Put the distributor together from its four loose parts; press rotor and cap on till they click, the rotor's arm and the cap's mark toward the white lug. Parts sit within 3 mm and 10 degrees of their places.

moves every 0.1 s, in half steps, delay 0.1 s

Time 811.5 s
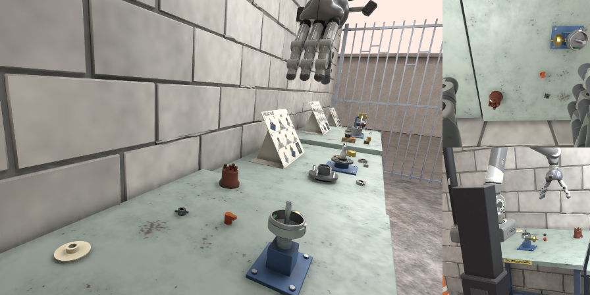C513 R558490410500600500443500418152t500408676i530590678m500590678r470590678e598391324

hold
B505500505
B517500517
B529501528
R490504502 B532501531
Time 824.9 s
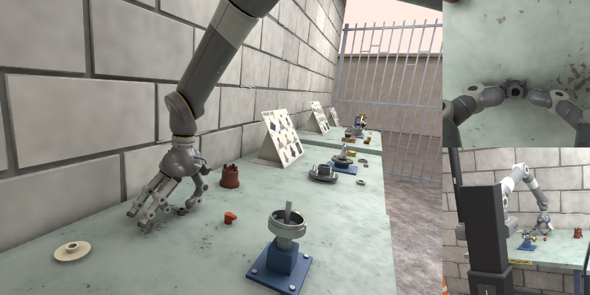C513 R479584409500600500425500434025t500474658i530625657m500522660r470625657e529447358

Rt500503500m500495500
Rt500504500m500495500
Rt500504499m500495500
Rt500504499m500495500
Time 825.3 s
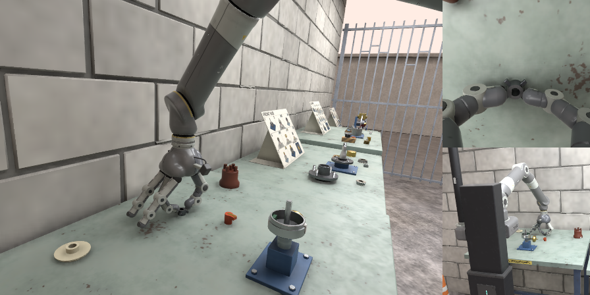C513 R479584409500600500425500434016t500477658i530625657m500517660r470625657e529447358

Rt500504499m500495500
Rt500500499i500500501m500498499
R502498500t500503498i500497503m500494497r500497503
R502480500t500505496i500493506m500490494r500494505
R504456497500502500500t500507496i500493506m500489493r500493506
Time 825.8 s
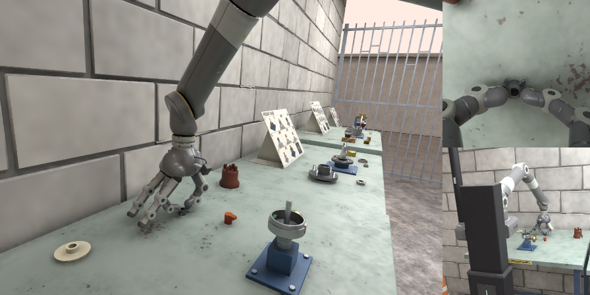C513 R479580409500600500425500434014t500478658i530621660m500515660r470621660e529445358

R519444484500508500500t500508496i500492506m500487493r500492506
R540446465500516500500i500492506r500492506
R559450449500532500500i500492506r500492506
R571452436500548498500i500492505m500488494r500492505e522422440
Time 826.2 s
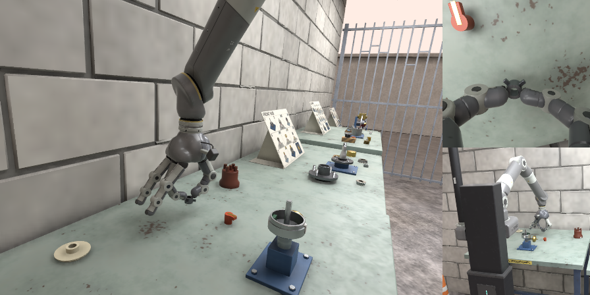C513 R487570402499600500416499445014t500478658i530613666m500515660r470613666e534430351

R578452431500556498500i500492505r500492505e525424434
R580454431500558498500i500492505r500492505e534428436
R580454431498558498500i500492505r500492505e538434437
R580454431498558498500i500492505r500492505
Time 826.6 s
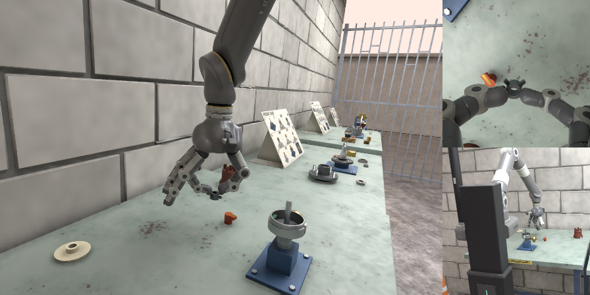C513 R504560387499600501401499487014t500478658i530604672m500515660r470604672e542414337

R580452431498558498500i500494503r500492504
R580452431498558498500
R580454431499558496500
R576456431499554496500i500498501r500497501
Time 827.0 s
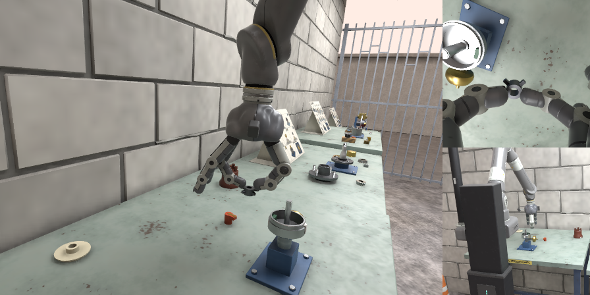C513 R522549371499600501405499531014t500478658i530597675m500515660r470596676e555400322

R565462440498540498500
R553474452498524498500i500497501
R535496472499510496500
R518512486499504496500
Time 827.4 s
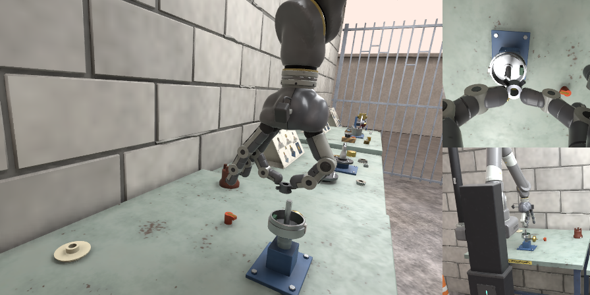C513 R534544360499600501414499551014t500478658i530595676m500515660r470594676e568393315

R505514495
hold
hold
R500500500
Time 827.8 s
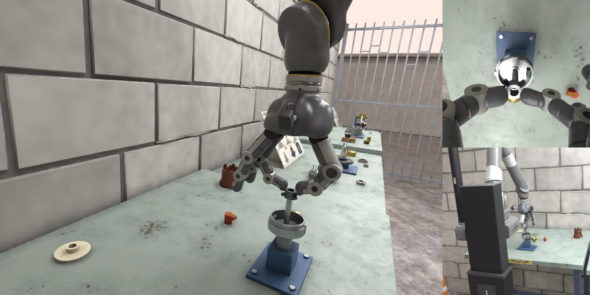C513 R535545360500600500414500552014t500478658i530594676m500515660r470594676e566394315

hold
hold
hold
R500502500
R500506500
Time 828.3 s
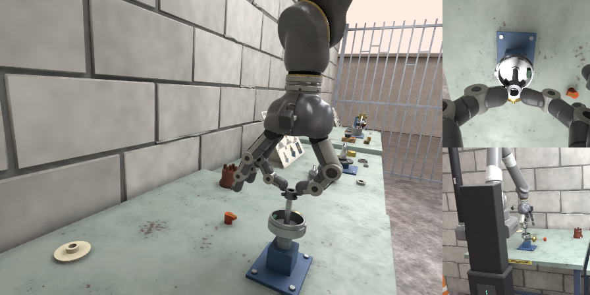C513 R535546360500600500414500551014t500478658i530594676m500515660r470594676e566394315

R500510500
R500510500
R500510500
R500510500
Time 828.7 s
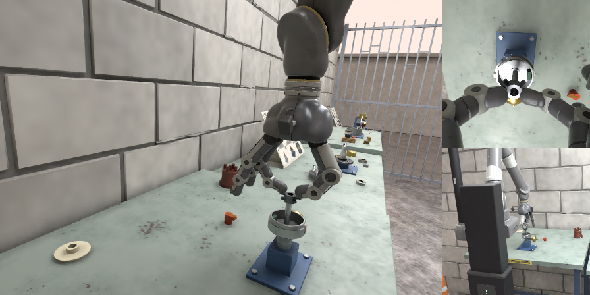C513 R535548360500600500414500552014t500478658i530594676m500515660r470594676e564395316

R500510502
R500510500
R500510500
R500512500
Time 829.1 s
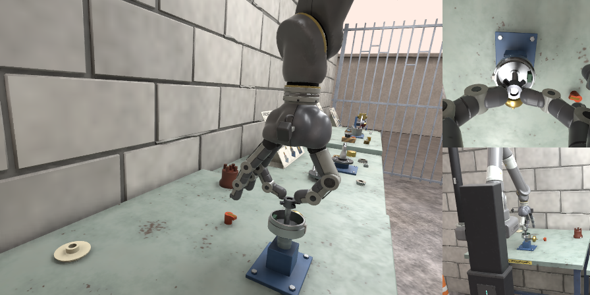C513 R535551360500600500414500551014t500478658i530594676m500515660r470594676e562396318

R500512500
R500510500
R500510500
R500510500
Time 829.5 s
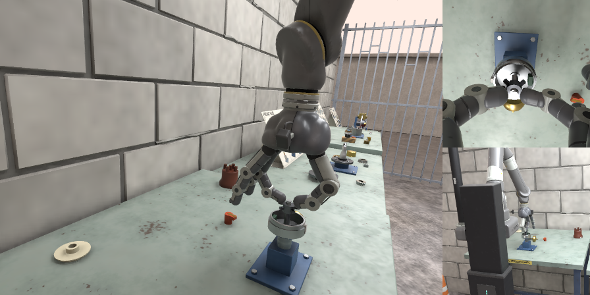C513 R535553360500600500414500551014t500478658i530594676m500515660r470594676e559397319

R500510500
R500510500e488506502
R500510500e488506502
R500510500e491506506
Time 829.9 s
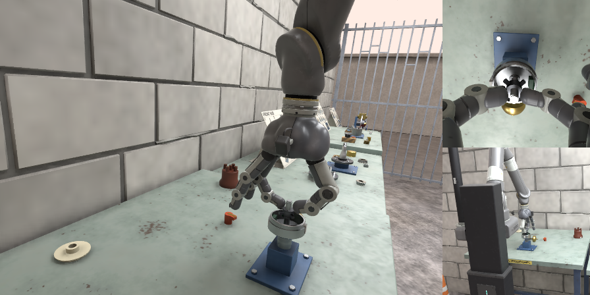C513 R535556360500600500414500551014t500478658i530594676m500515660r470594676e557399320

R500510500e493506507
R500510500e493506507
R500510500e493506507
R500510500e491506508
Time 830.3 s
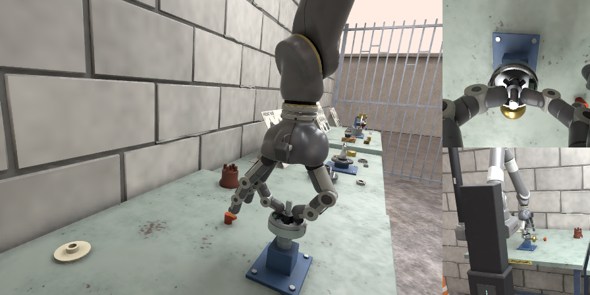C513 R535558360500600500414500551014t500478658i530594676m500515660r470594676e555400322

R500508500e495504507
Re499502504
hold
hold
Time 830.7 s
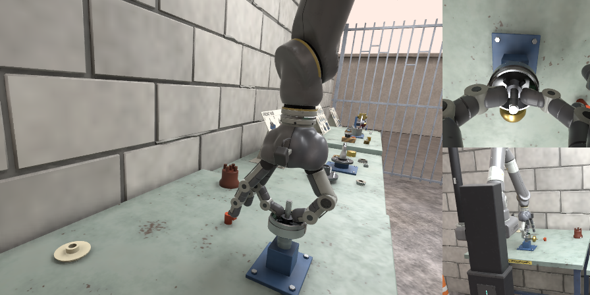C513 R535559360500600500414500551014t500478658i530594676m500515660r470594676e554400323

R500502500t500504498m500494497
Rt500499500m500499500
Rt500498500m500502500
Rt500497500m500503500
Rt500495500m500505500
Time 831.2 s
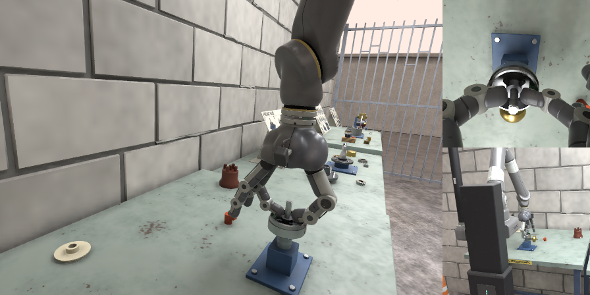C513 R535559360500600500414500551015t500477658i530594676m500515660r470594676e554401323

hold
Rt500496500m500504500
R502498500t500495500i500504498m500507500r500504498
R502480500t500489501i500516492m500514500r500515492
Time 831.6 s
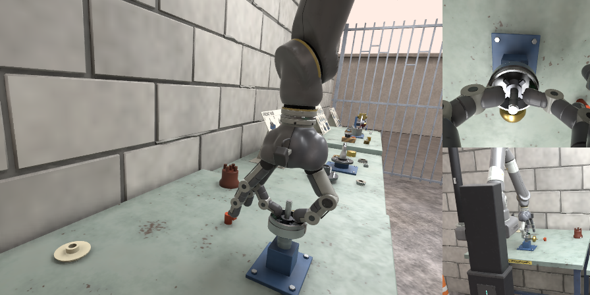C513 R535559360500600500414500551022t500473658i530594676m500519660r470594676e555400323

R498458500i500517491m500511500r500517491
R490440500500498500500t500497500i500516490m500506500r500521487
R480436500500496500500t500501500i500514490m500501500r500517488
R456458503500490500500t500503500i500513490m500499500r500512491
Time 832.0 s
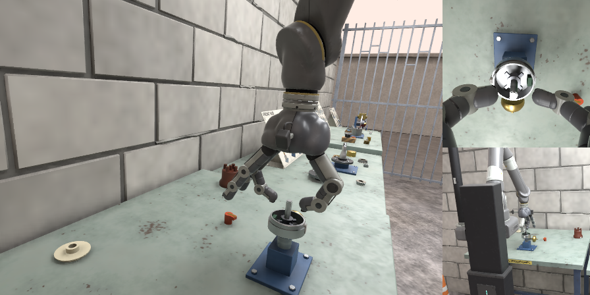C513 R533547360500600500414500550041t500466658i530614665m500530660r470617663e564395316

R431486504500482500500t500502500i500510492r500507494
R409510502500468498500r500504497
R396522503500456498500e429538504
R393526504500452500500
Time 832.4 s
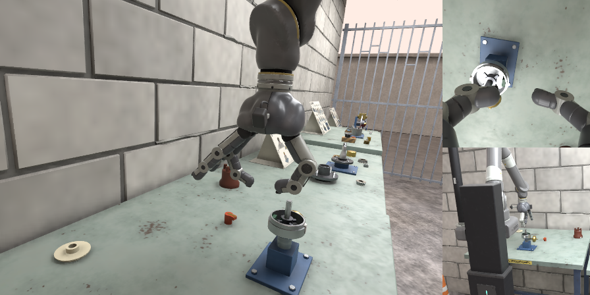C513 R517547360500600500406500533038t500468658i530623658m500530660r470624657e553400316

R393526504500450502500i500501499
R393526504500450502500
R390528502500448502500
R390528502498448502500
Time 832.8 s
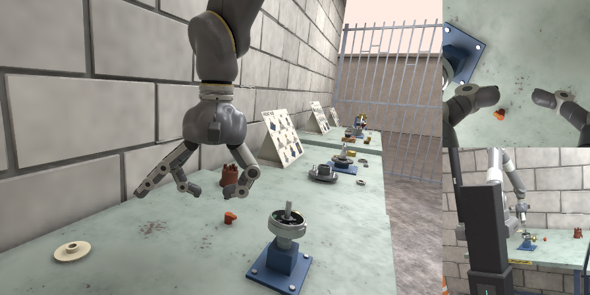C513 R493553361501600500400501495038t500468658i530624657m500530660r470625657e539410319

R393528504498450502500
R393526506501450504500
R391526504501450504500e448562517
R390526502500450502500
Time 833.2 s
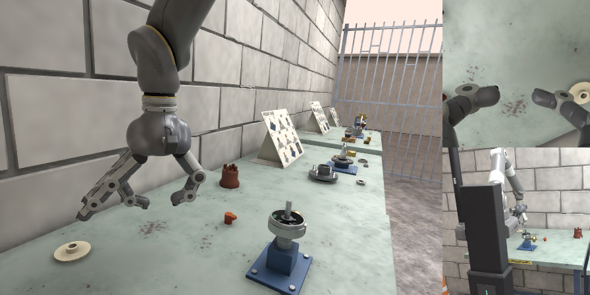C513 R469559362501600500410501456038t500468658i530625657m500530660r470625657e527424324

R390528502500450502500
R393528504500452502500
R395528505499454504500
R407532503499468504500
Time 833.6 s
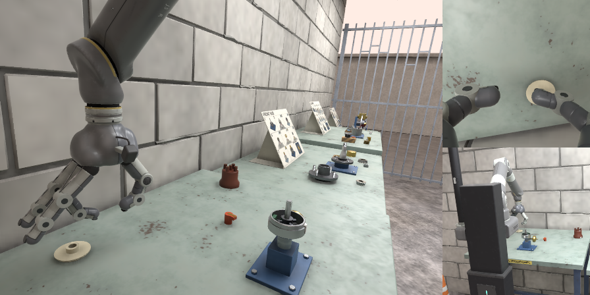C513 R441566363501600500436500423038t500468658i530625657m500530660r470625657e517443330

R426534505500482502500
R454538503
R480536502501498504500
R494522501
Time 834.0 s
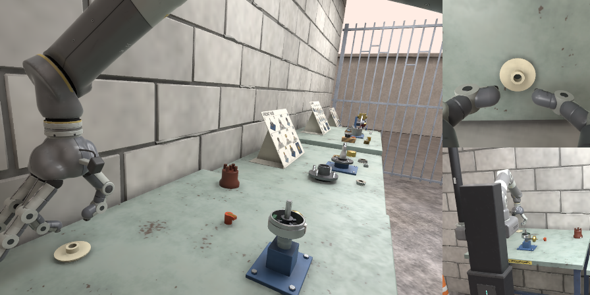C513 R431573363501600500443500418038t500468658i530625657m500530660r470625657e511459332

hold
hold
hold
R502518500
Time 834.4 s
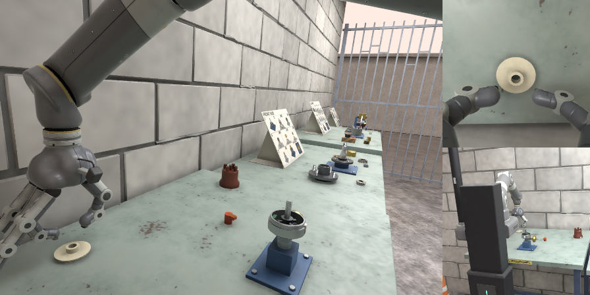C513 R430575363500600500443500418038t500468658i530625657m500530660r470625657e512459332

R504536497
R504540497
R502530498
R500516498
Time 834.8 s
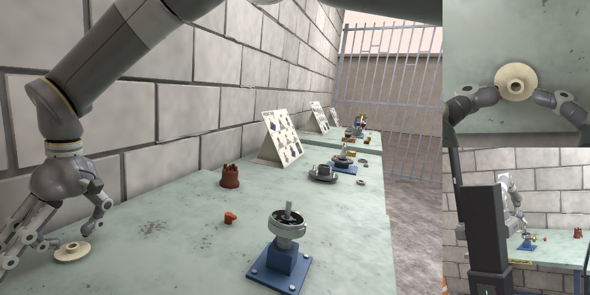C513 R431582363500600500443500418038t500468658i530625657m500530660r470625657e511464332

hold
R500500500
hold
Rt500504500m500496500
Rt500505500m500495500
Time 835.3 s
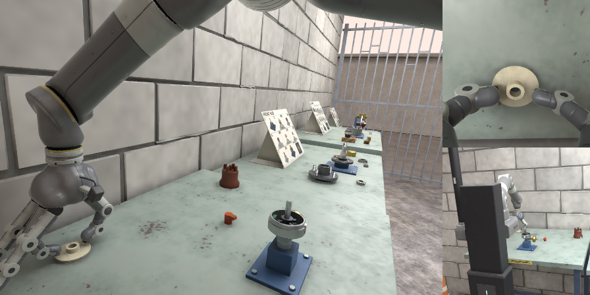C513 R431583363500600500443500418038t500468658i530625657m500529660r470625657e510464332

R500502500t500505500m500495500
Rt500504500m500495500
Rt500503500m500495500
Rt500503500m500495500
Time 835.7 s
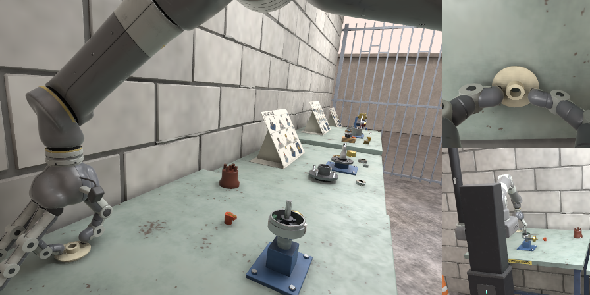C513 R431584363500600500443500418026t500473658i530625657m500523660r470625657e510464332

Rt500503500m500495500
Rt500504500m500495500
Rt500504499m500495500
Rt500504499m500495500
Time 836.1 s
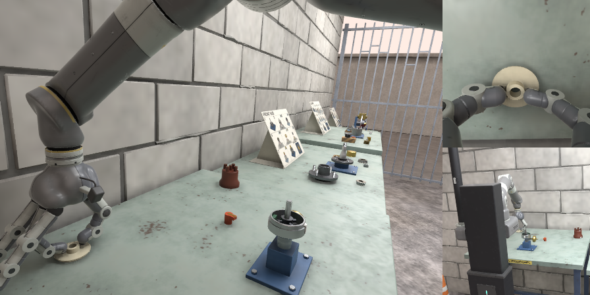C513 R431583363500600500443500418018t500476658i530625657m500518660r470625657e510464332

Rt500500499m500498499
Rt500502498i500496504m500495497r500498502
Ri500494505r500496504
R500496500t500504499i500493506m500495498r500495504
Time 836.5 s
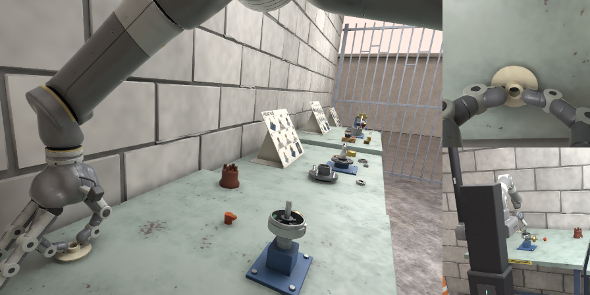C513 R431583363500600500443500418016t500477658i530624658m500516660r470624658e510464332

R502478500t500504499m500494498r500495504
R506456501t500505498i500493505m500494497r500495504
R528446498t500505498i500492505m500492497r500492506
R553448497t500506497i500492506m500491496r500492506e524416487
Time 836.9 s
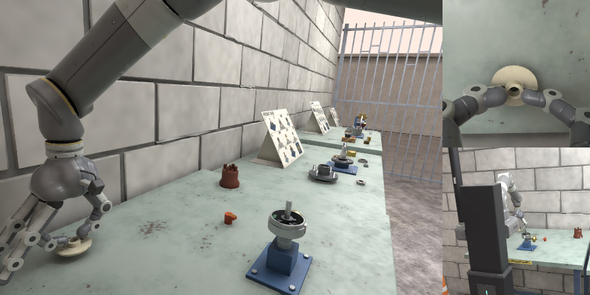C513 R432577363499600500443500418016t500477658i530615664m500516660r470618663e513455332

R579452498i500492505r500493505
R598456498t500507497i500492505m500489495r500494504
R606458499
R608458498t500508496i500493504m500488493r500495503
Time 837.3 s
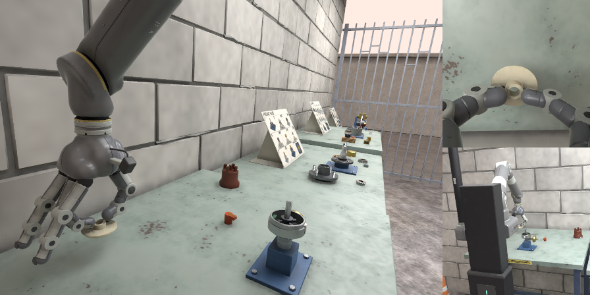C513 R453566362499600500443499418015t500477658i530605671m500516660r470608670e523433330

R609456496t500509496i500493504m500487493r500494503
R610456498
R610458498i500495502r500494503
R610458498r500494503
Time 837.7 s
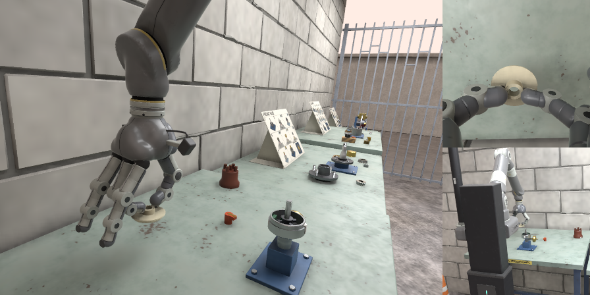C513 R475557361498600500443499418015t500477659i530599675m500516660r470603673e538414329

R609456496i500497501r500494503
R609456496e572442481
R610460498r500496502
R610464498
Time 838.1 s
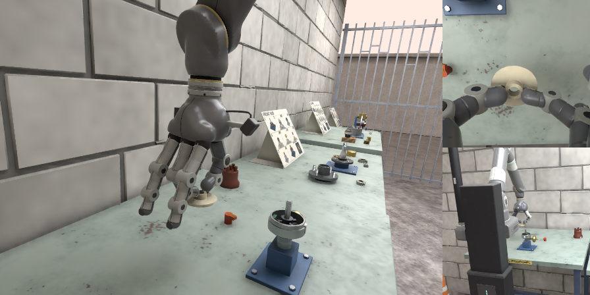C513 R499548360498600500443499418015t500477659i530595676m500516660r470597675e555401326

R614470499
R614478499
R604490497
R587500498
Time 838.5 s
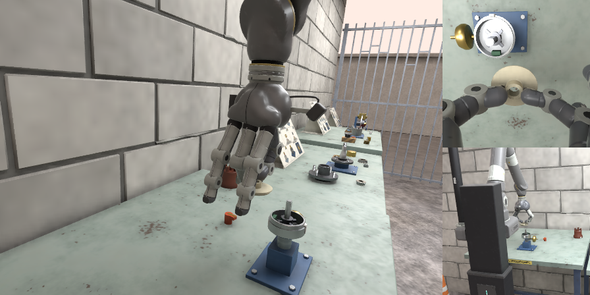C513 R527542359499600500443499418015t500477659i530595676m500516660r470595677e573392322

R557514500
R529524500
R508518500
R500506502
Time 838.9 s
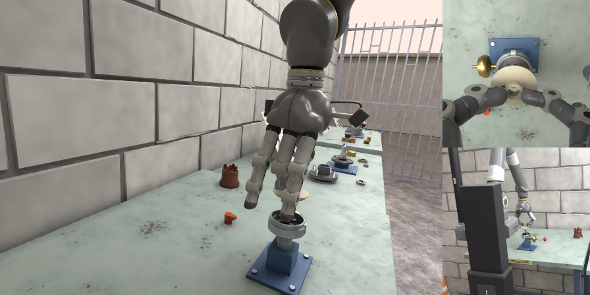C513 R535545359499600500443500418015t500477659i530595676m500516660r470595677e574392323

hold
hold
R500500500
R500502500
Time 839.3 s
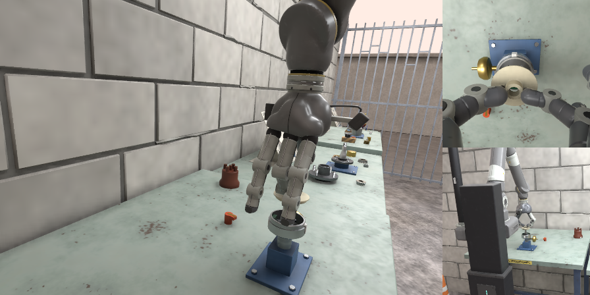C513 R535545359500600500443500418015t500477659i530595676m500516660r470595677e574392323

R500506500
R498508500
R498510500
R500510500
